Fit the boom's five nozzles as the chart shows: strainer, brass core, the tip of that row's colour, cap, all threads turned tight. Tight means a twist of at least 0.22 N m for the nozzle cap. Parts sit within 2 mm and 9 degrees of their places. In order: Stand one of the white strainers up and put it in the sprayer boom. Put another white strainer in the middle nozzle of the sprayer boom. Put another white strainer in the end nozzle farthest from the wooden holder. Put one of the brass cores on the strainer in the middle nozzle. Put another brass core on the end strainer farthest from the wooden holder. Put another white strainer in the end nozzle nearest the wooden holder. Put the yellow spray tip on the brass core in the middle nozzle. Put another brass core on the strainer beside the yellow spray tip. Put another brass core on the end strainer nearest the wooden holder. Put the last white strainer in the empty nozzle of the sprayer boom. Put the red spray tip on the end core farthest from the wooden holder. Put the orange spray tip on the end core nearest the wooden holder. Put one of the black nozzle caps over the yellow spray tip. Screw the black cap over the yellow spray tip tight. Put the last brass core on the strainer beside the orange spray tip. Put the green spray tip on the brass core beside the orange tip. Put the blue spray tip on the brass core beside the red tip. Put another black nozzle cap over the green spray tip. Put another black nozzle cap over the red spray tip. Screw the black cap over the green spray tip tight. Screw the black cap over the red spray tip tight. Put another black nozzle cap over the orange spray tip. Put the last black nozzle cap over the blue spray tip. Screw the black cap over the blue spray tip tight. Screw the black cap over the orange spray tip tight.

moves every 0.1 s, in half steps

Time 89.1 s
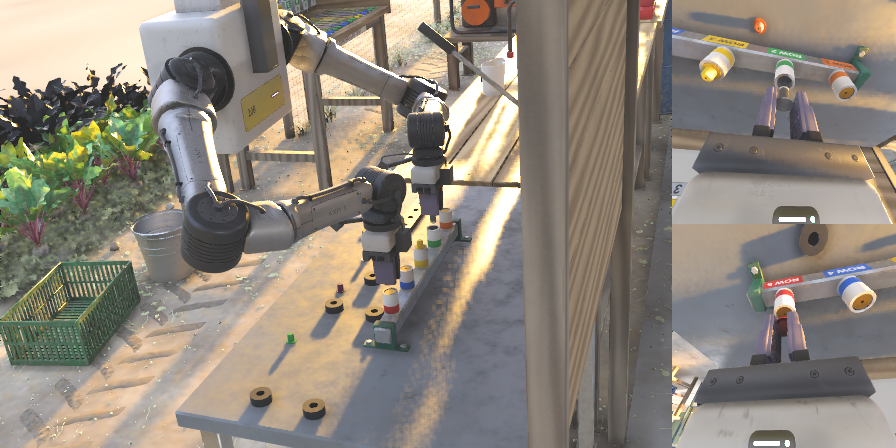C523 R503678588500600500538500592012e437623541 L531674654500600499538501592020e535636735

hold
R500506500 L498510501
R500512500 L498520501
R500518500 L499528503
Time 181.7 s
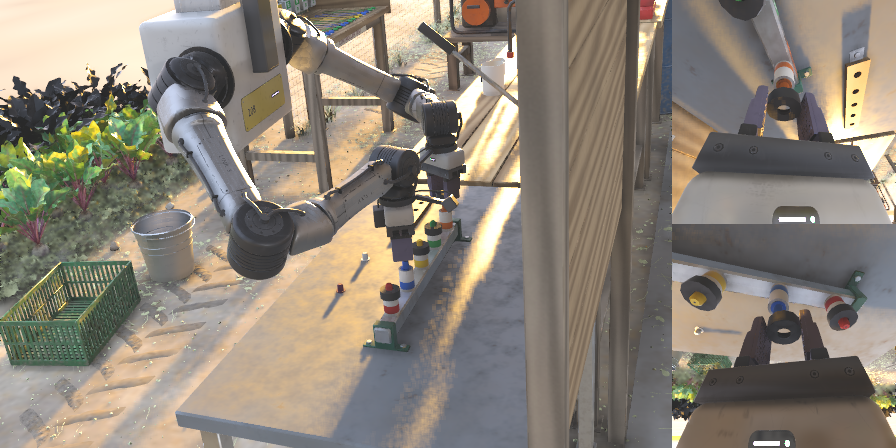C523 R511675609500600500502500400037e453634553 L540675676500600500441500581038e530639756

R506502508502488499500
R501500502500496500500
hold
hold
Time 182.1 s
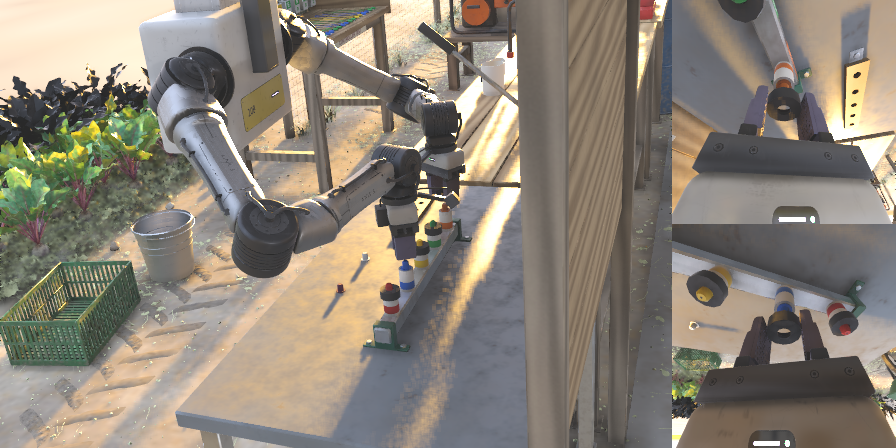C523 R512675610500600500508500400037e454634553 L540675676500600500441500581038e530639756

R499514498 L500512500
R499526498 L500526500
R497534499500496500500 L498534501500494500500
R498532501500488500500 L499532498500486500500
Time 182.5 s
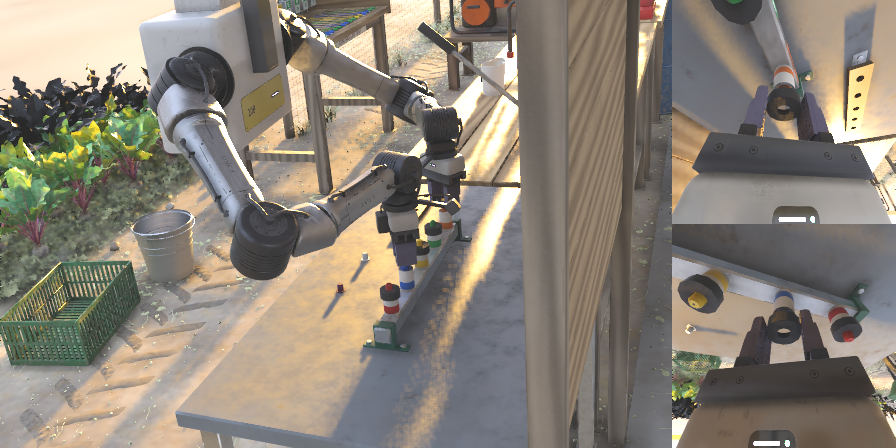C523 R512679610500600500509500400037e453635554 L540679676500600500440500580038e529641756

R500524500500470500500 L499524498500470500500
R500514500500454500500 L500514500500454500500
R501506497500444500500 L501508502500446500500
R500504500500446500500 L502504499500448500500
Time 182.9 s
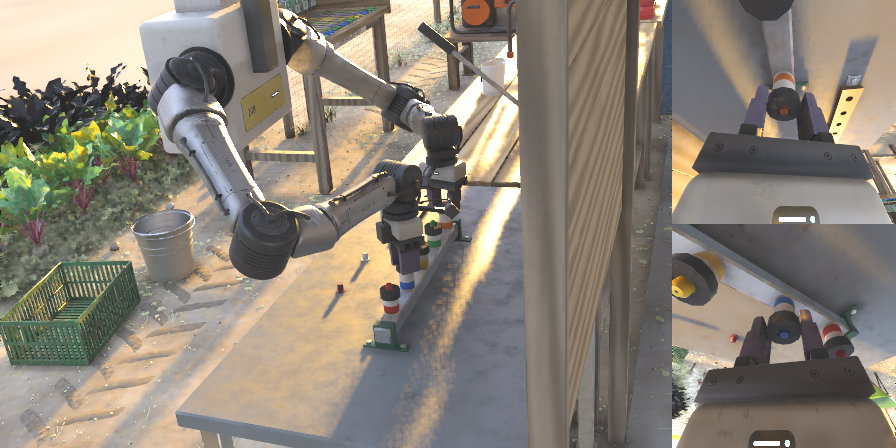C523 R512683610500600500532500405037e453634553 L539683676500600500423500564038e526645756

R500500500500466500500 L500502500500466500500
hold
hold
hold
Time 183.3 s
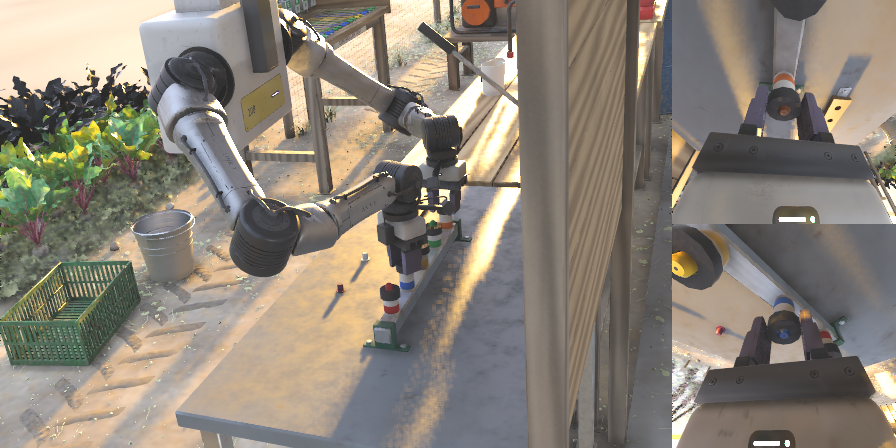C523 R512683610500600500551500414037e454633553 L540683676500600500412500547038e525647756

hold
hold
R499500498
hold
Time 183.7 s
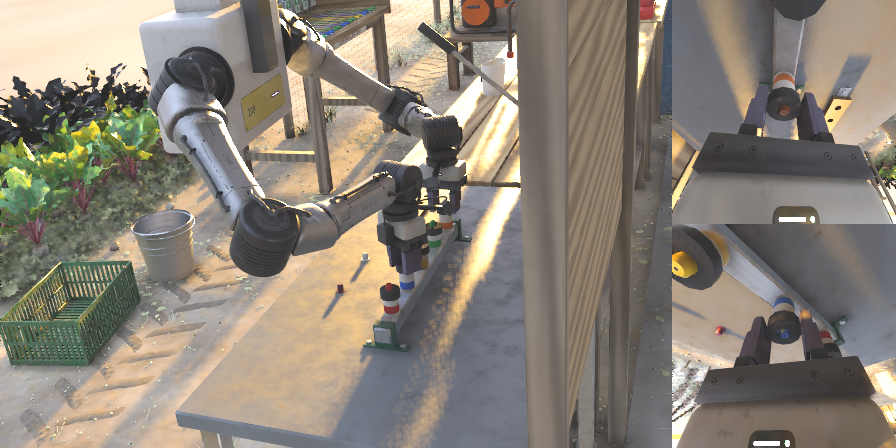C523 R512683610500600500550500414037e454633553 L540683676500600500412500547038e525647756

hold
hold
hold
hold
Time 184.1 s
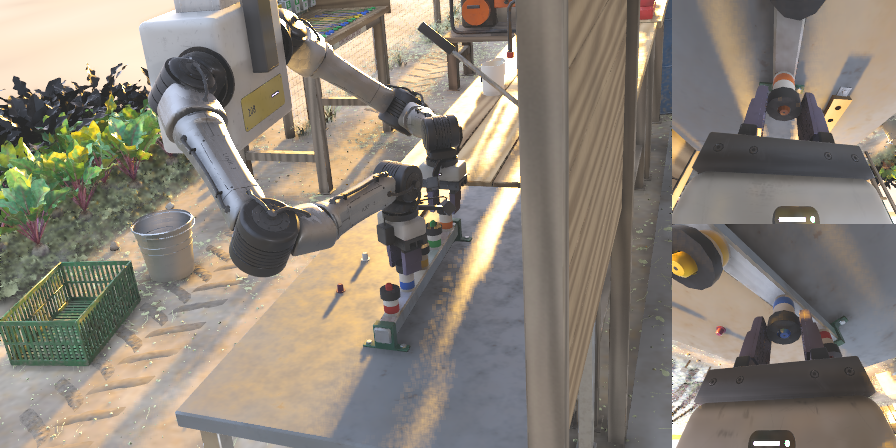C523 R512683610500600500550500414037e454633553 L540683676500600500412500547038e525647756

hold
R499502498 L500502500
R499506498500504500500 L500506500500504500500
R497506499500534500500 L500504500500534500500e512486503
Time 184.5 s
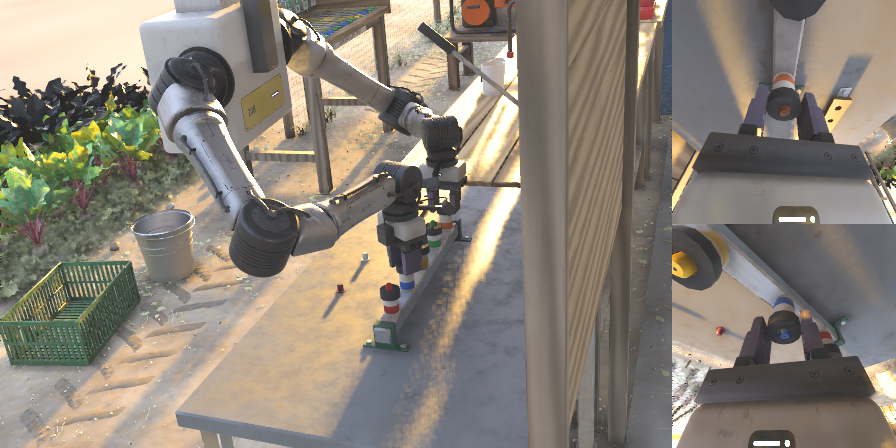C523 R512684610500600500550500413037e454633553 L540684676500600500412500548038e525647756

R499504498500568500500 L500504500500568500500
R499504498500596500500 L500504500500596500500
R499502498500610500500 L500504500500610500500
R499502498500618500500 L500504500500616500500e527462505
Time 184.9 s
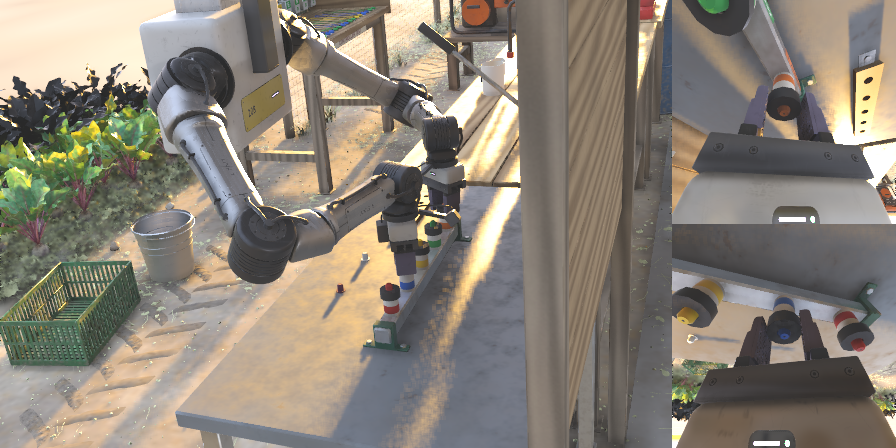C523 R512684610500600500502500400037e452638555 L540684676500600500446500584038e529642757

R499502498500618500500 L500502500500618500500
R499502498500618500500 L502502499500618500500
R499502498500618500500 L502502499500618500500
R499502498500620500500 L502502499500618500500
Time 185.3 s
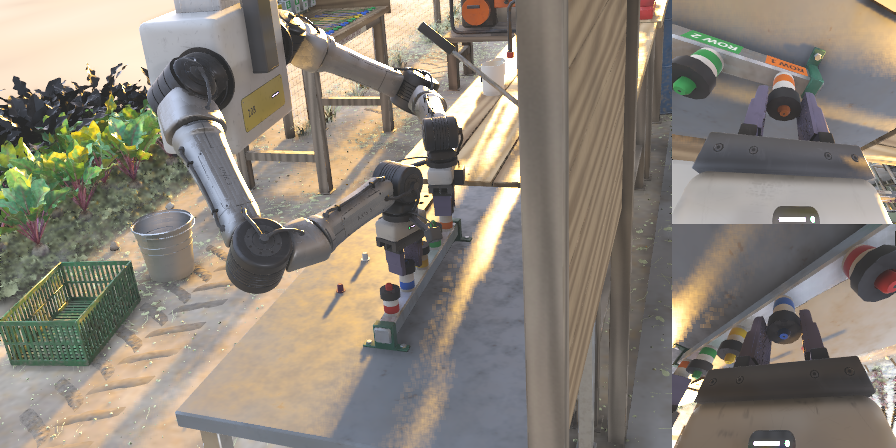C523 R512684610500600500421500439037e449644558 L539684676500600500536500593038e533634757

R499502498500618500500 L502502499500620500500e520464500
R499502498500618500500 L502502499498618501500
R498502496500618500500e487526519 L502502499500618500500
R497502497500618500500e494510507 L502502499500618500500
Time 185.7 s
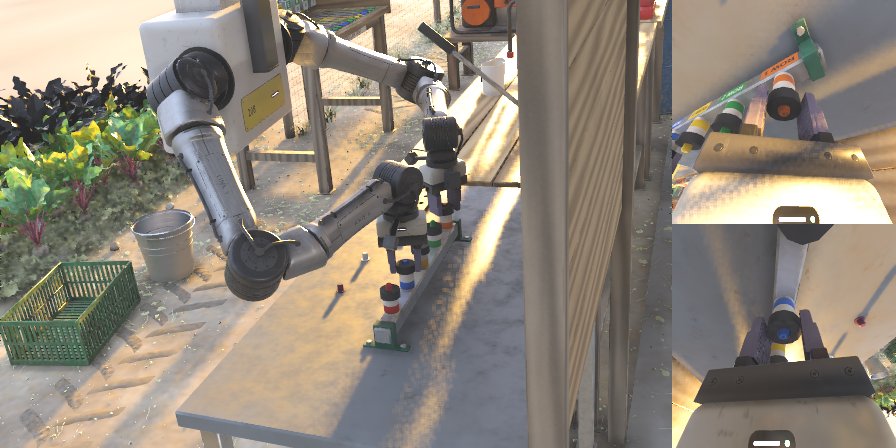C523 R512684610500600500400500508037e446651563 L540684676500600500589500546038e537628757

R497502497500616500500e495506504 L501502497500618500500
R497502497500606500500e498500501 L499502498500618500500
R497502497500588500514e498502501 L500502500501618502500
R497502497500554500500 L500502500501618502500
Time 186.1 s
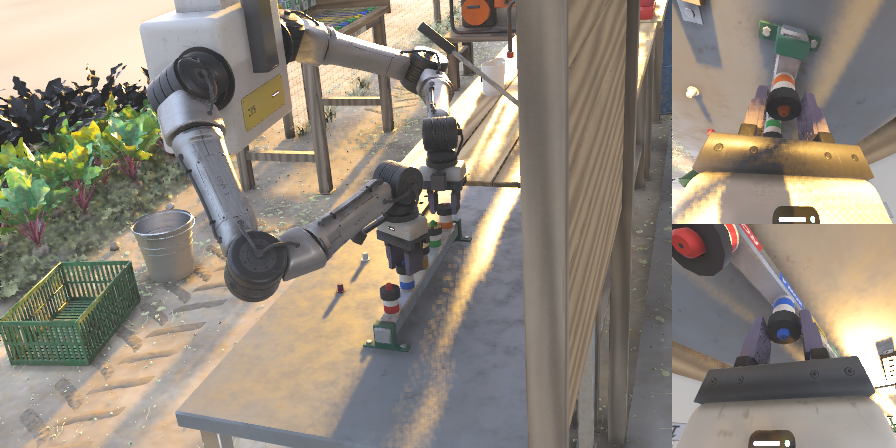C523 R512684610500600500440500580037e446651564 L540684676500600500589500455038e540622756

L500502500500618500500
L500502500500618500500
L499500498501618502500
R501500502500500500500 L499500498501616502500e513468490
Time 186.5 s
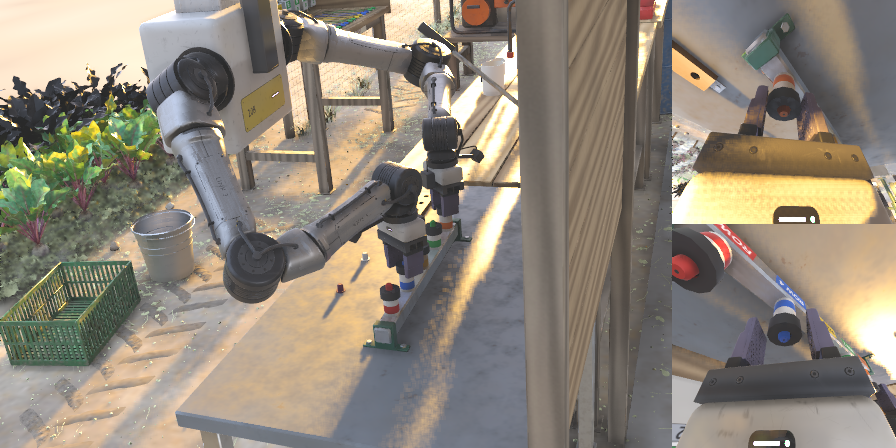C523 R512684610500600500448500585051e445652564 L540684676500600500526500403038e542617755

L500500500500616500500
L500500500500618500500
L500500500500616500500
L500500500500604500500
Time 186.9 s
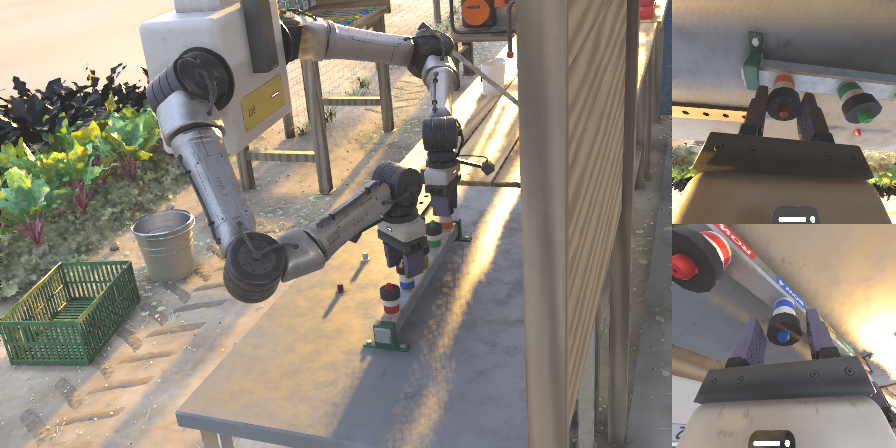C523 R512684610500600500448500585051e445652564 L540684676500600500447500416038e544611753

L500500500500588500513
L500500500500554500500
L500500500500522500500
hold
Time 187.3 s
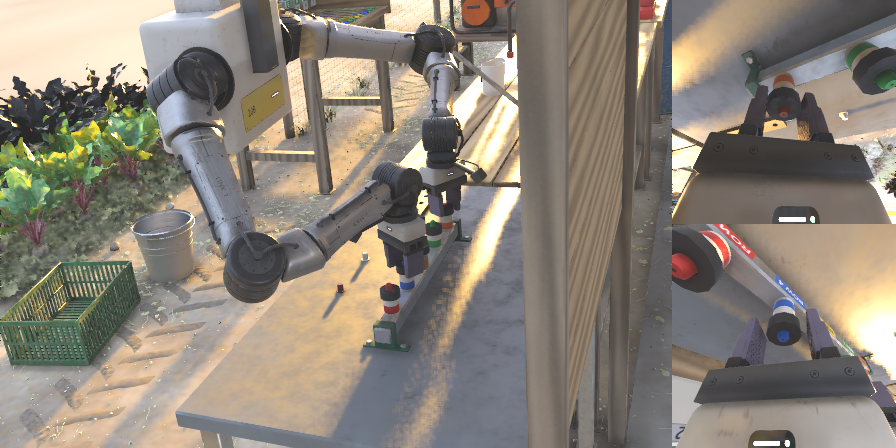C523 R512684610500600500448500585051e445652564 L540684676500600500416500445041e545609752

hold
hold
hold
hold
R500500500500480500500 L500500500500466500500
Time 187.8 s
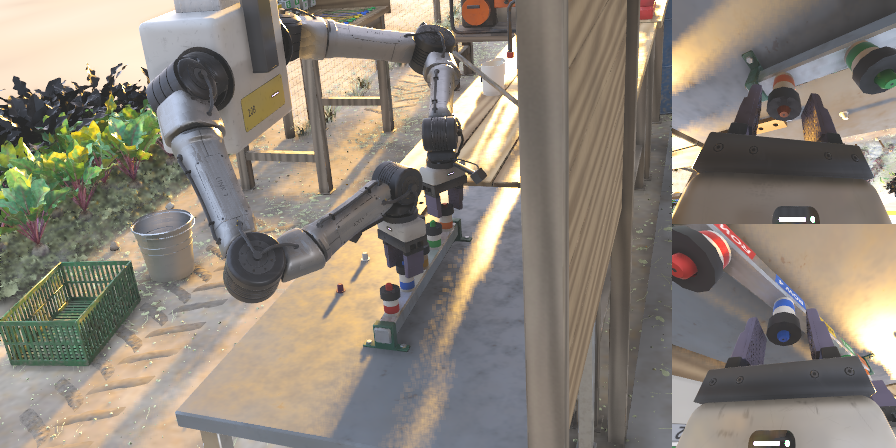C523 R512684610500600500447500585051e445652564 L540684676500600500417500444051e545609752

R500500500500456500500 L500500500500428500500e497510503
R501498497500426500500 L500500500500402500500
R499498498500404500500 L502500499500392500500
R500498500500392500500 L500500500500386500500
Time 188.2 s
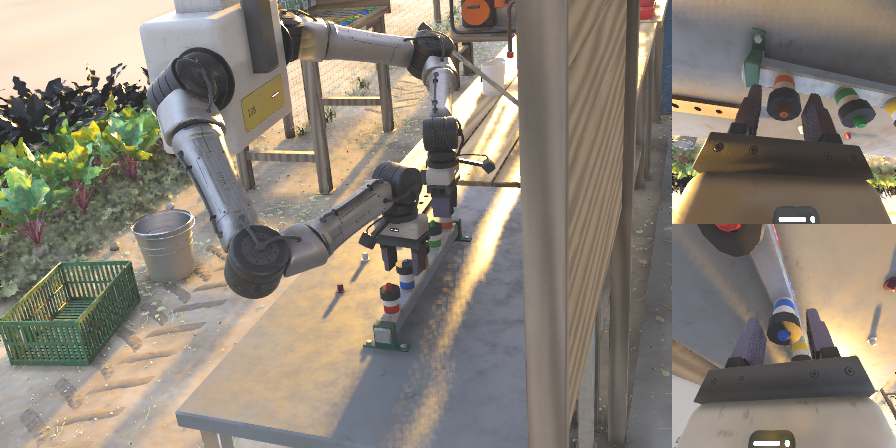C523 R512684610500600500410500543051e447647560 L540684676500600500474500403051e544613753

R500500500500388500500 L500500500500382500500
R500500500500388500500 L498500501502382499500
R500500500500390500500 L500500500502382499500e491522504
R500500500500390500500 L499500498500384500500
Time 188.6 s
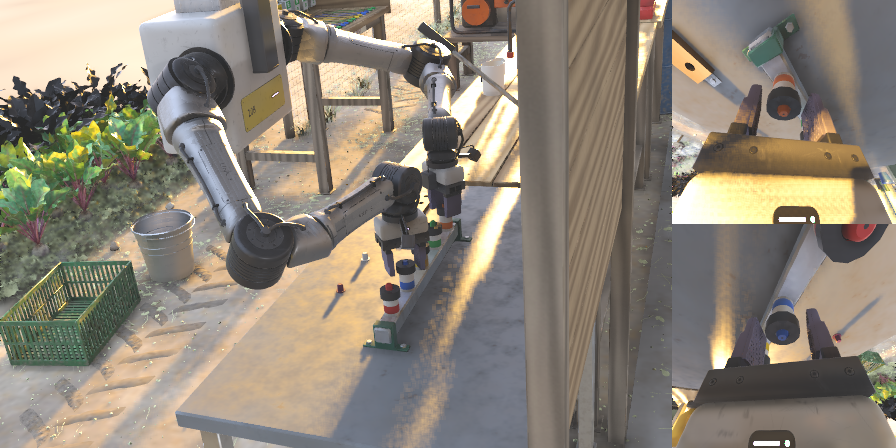C523 R512684610500600500406500466051e450640556 L540684676500600500554500416051e542618755

R500500500500388500500 L500502500500384500500
R500500500500388500500 L500502500500384500500
R500500500500388500500 L500500500500382500500
R500500500500388500500 L500500500500382500500e489524505
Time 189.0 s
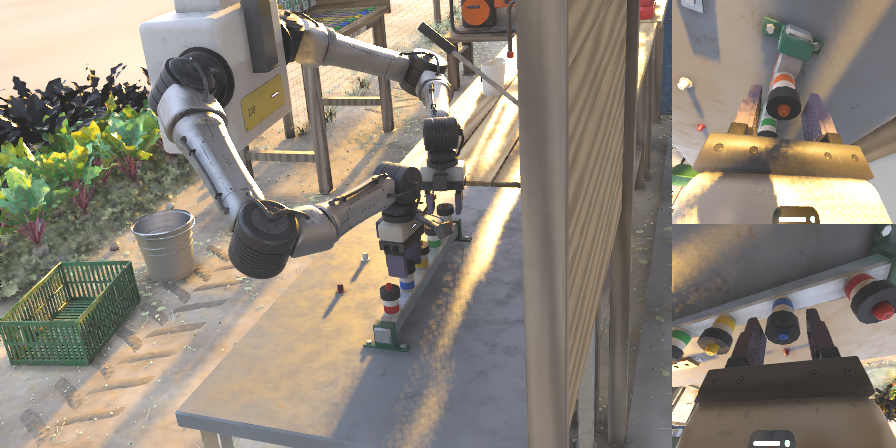C523 R512684610500600500459500409051e453634553 L540684676499600500599501484051e539624756

R500500500500390500500 L500500500502384499500
R500500500500390500500 L500500500502384499500
R500500500500392500500 L499500498500384500500
R500500500500412500500 L500500500500384500500
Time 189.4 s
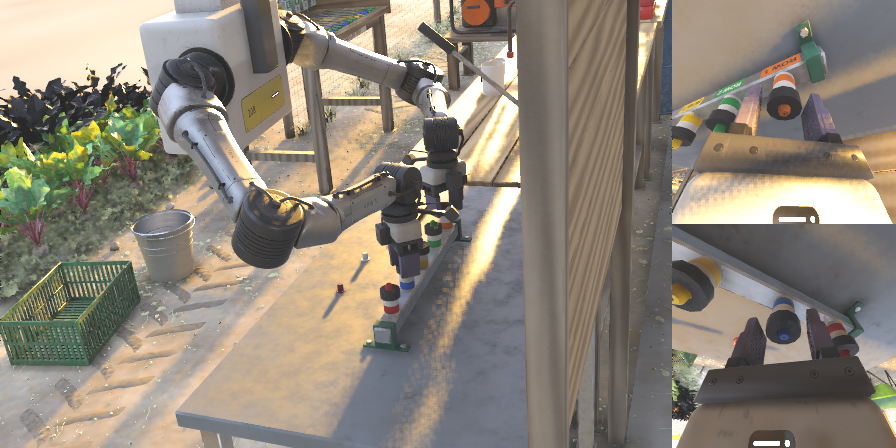C523 R512684610500600500526500403051e456628551 L540684676500600500584500554051e536630757

R500500500500438500475 L500500500500384500500e484526503
R500500500500468500500 L500500500500384500500
L500500500501382497500
L497502499502382499500
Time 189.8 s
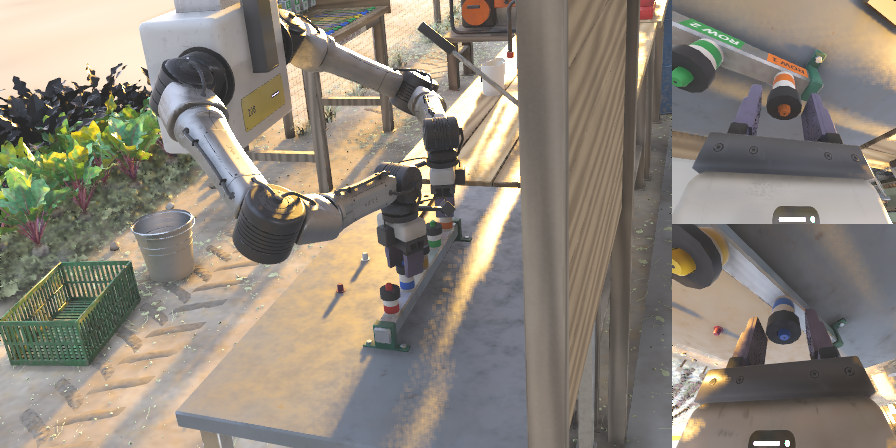C523 R512684610500600500553500415049e457626550 L540684676500600500517500599051e533636757

L497500499500386500500
R500500500500500500500 L500500500500396500500e482526499
L501500502500412500475
L502502499500446500500
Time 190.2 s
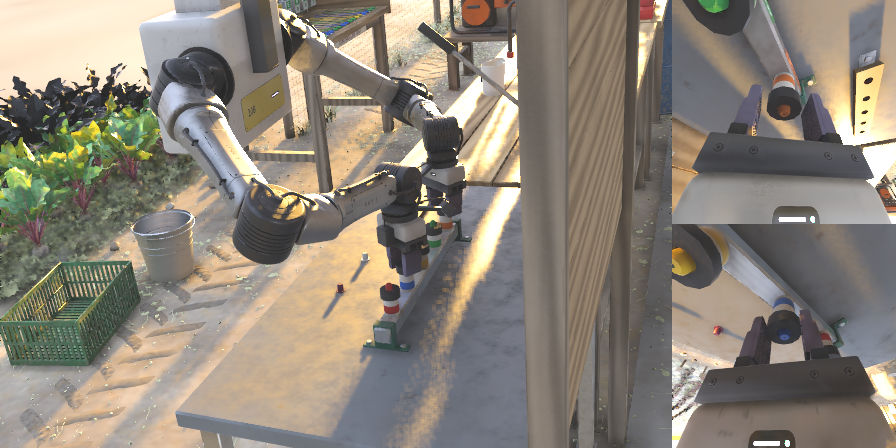C523 R512684610500600500552500415037e457626550 L540684676499600500441500581051e529642757

hold
hold
L501500502
hold
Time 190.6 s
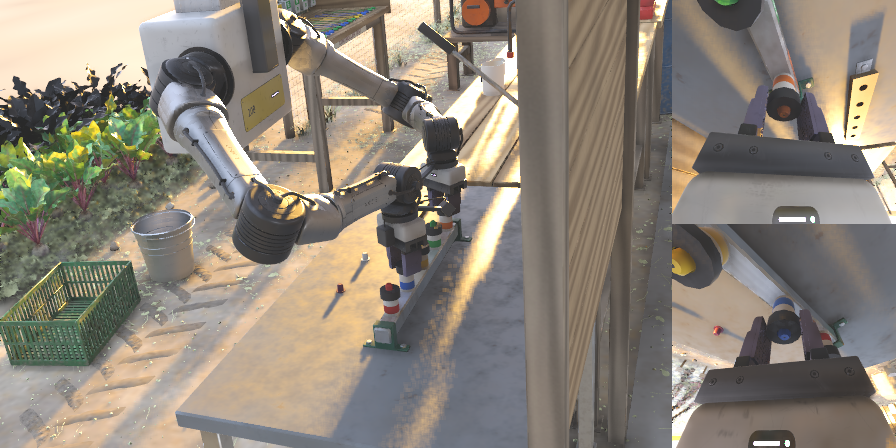C523 R512684610500600500552500415037e457626550 L540684676499600500439500579038e528643757

hold
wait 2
R500500500500534500500 L502500499499534498500
R500500500500570500500 L502500499499570498500
R500500500500598500500 L502500499500598500500
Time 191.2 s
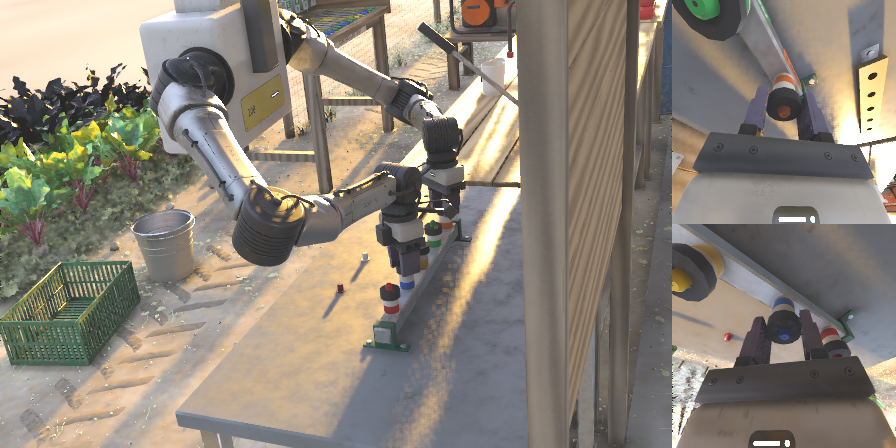C523 R512684610500600500539500408037e456628551 L540684676500600500451500587038e529641757

R502500499500610500500 L502500499500610500500e524464504
R502500499500616500500 L502500499498616501500
R502500499500616500500 L502500499498616501500
R502500499500616500500 L502500499498618501500
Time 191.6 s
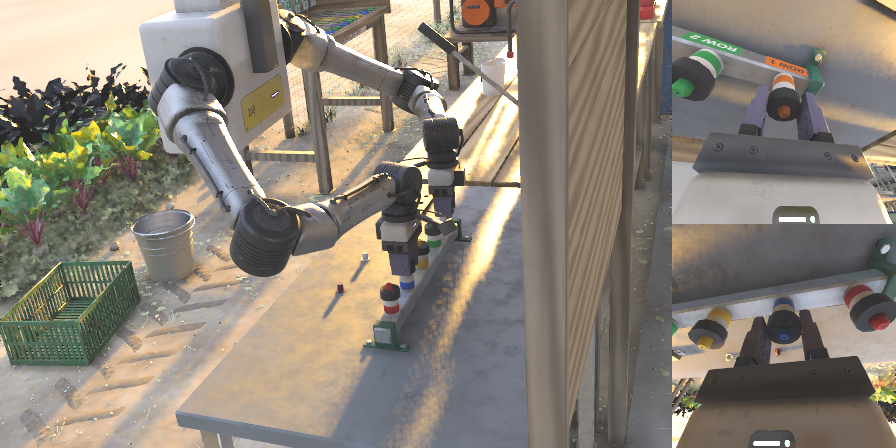C523 R512684610500600499453499411037e454634553 L540684676500600500536500593038e534634757

R501500497502618499500 L502500499498618501500
R501500497500618500500 L502500499498618501500e520464500
R501500497500618500500 L502500499498618501500
R501500497500616500500 L502500499498618501500
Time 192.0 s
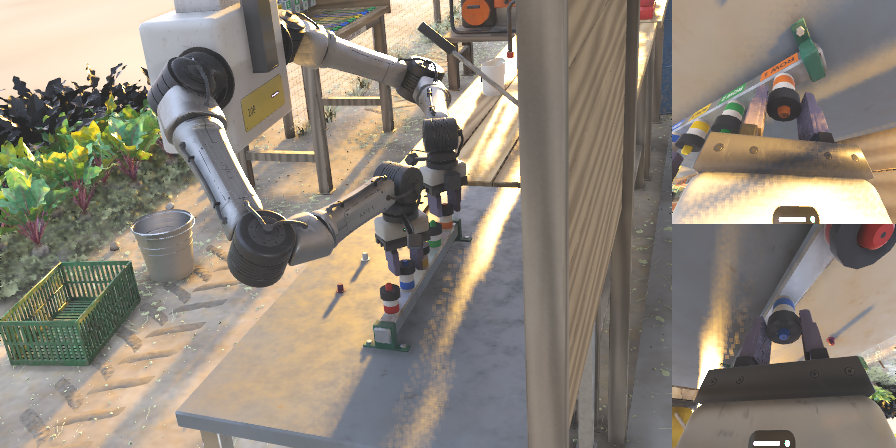C523 R512684610500600500403500475037e451640556 L540684676500600500594500535038e537628756

R498500496500616500500 L502498499498616501500
R498500496500618500500 L502498499500616500500
R498500496498618501500 L502498499500618500500
R498500496498616501500 L502498499501618502500e515466495
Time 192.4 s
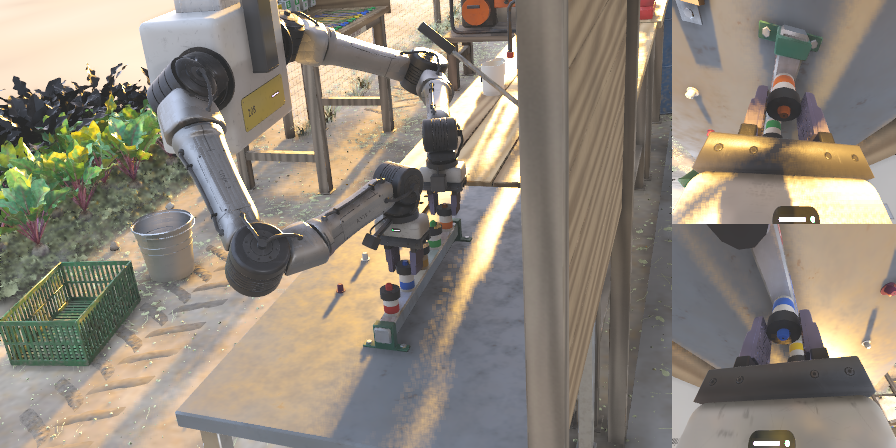C523 R512684610500600500417500555037e448647560 L540684676500600500589500455038e540623756

R498500496500616500500 L502498499501618502500
R497498497500618500500e489522518 L500498500500618500500
R497498497500616500500e497504503 L500498500500616500500
R497498499501604502500e498502501 L500498500500618500500
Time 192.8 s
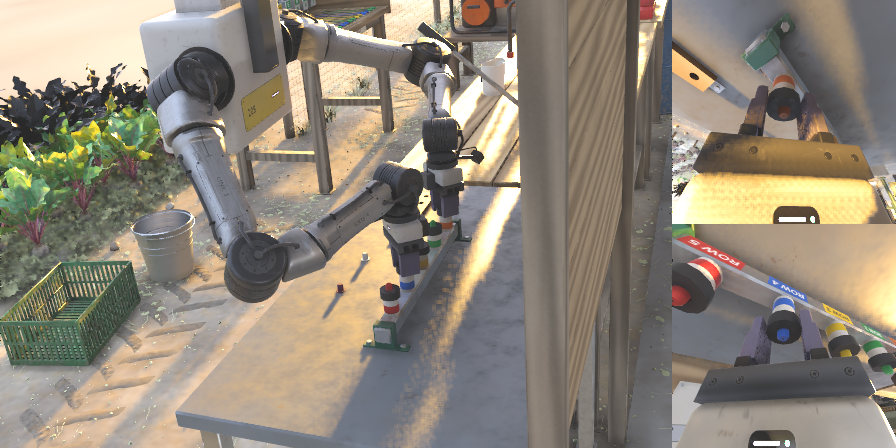C523 R512684610500600500485500599037e446652564 L540684676500600500526500404038e542617754

R497498499501588502514e503496497 L502498499500618500500
R497498499500554500500 L500498500500618500500
L502498499500614500500
L501498502500606500500
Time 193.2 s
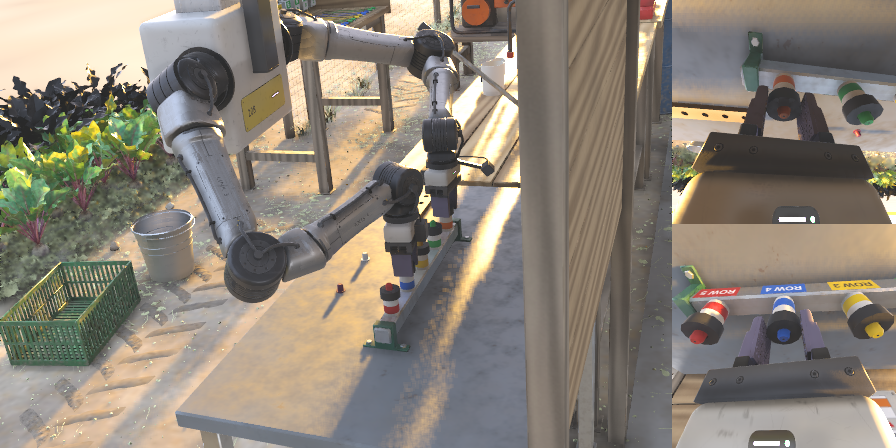C523 R512684610500600500527500596043e446652564 L540685676500600500447500415038e544612753

L503498501500590500513
L502498499500554500500
hold
hold
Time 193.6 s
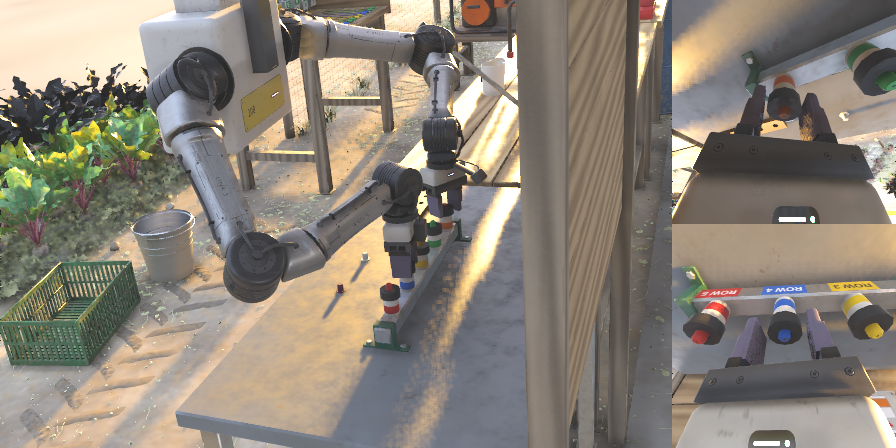C523 R512684610500600500526500597051e446652564 L540684676500600500417500445043e545609752

R500500500 L500498500500500500500
L498500501
Le502494499
hold
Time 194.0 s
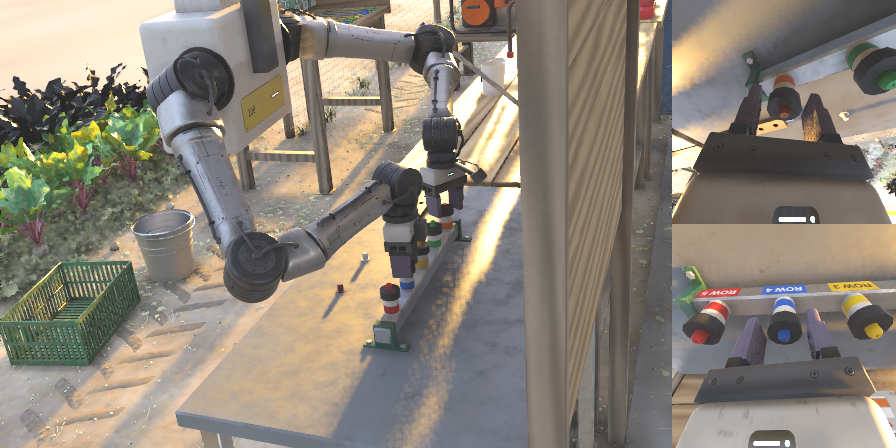C523 R512684610500600500526500597051e446652564 L540684676500600500417500445051e545609752

hold
hold
R500500500500466500500 L500500500500466500500
R500500500500430500500 L500500500500430500500
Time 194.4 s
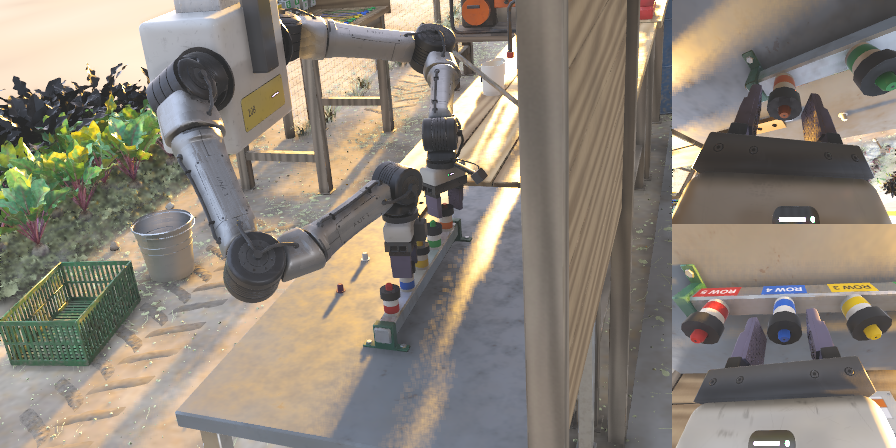C523 R512684610500600500518500598051e446651563 L540684676500600500421500439051e545609752

R502500499500402500500 L500500500500402500500
R500500500500390500500 L500500500500390500500
R500500500500386500500 L500500500500384500500
R499500498500384500500 L500500500500384500500e492520506
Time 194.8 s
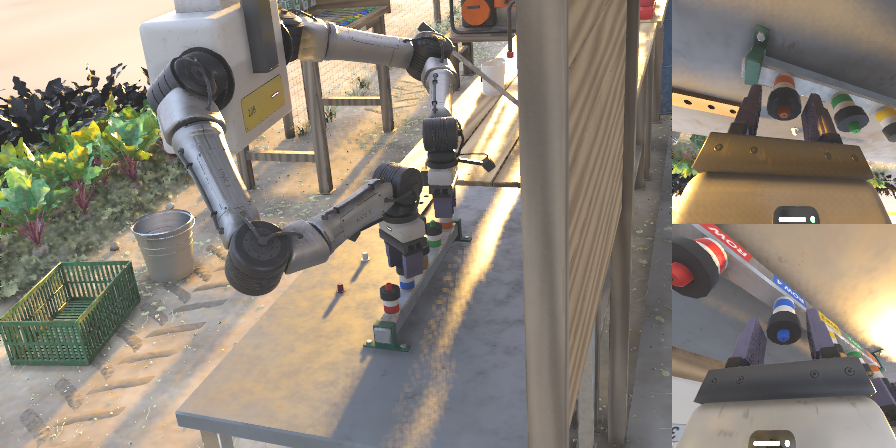C523 R512684610500600500446500584051e449644558 L540684676500600500484500401051e543614754

R500500500498384501500 L500500500500384500500
R500498500498384501500 L500500500500382500500
R500500500500382500500 L500502500502382499500
R500500500500382500500 L498500501500384500500
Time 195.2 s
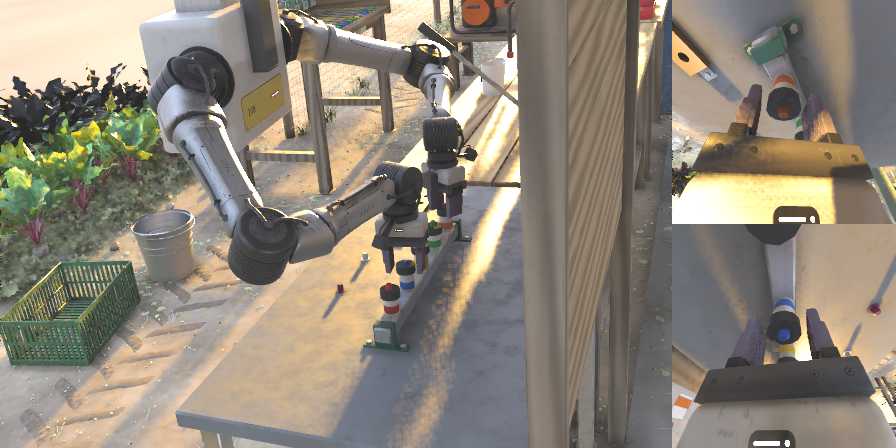C523 R512684610500600500401500517051e452637555 L540684676500600500563500422051e541619755

R500500500500384500500 L499500498500384500500e491522504
R500498500500384500500 L501500502500384500500
R500500500501384502500 L502500499500384500500
R500500500500384500500 L500500500500382500500
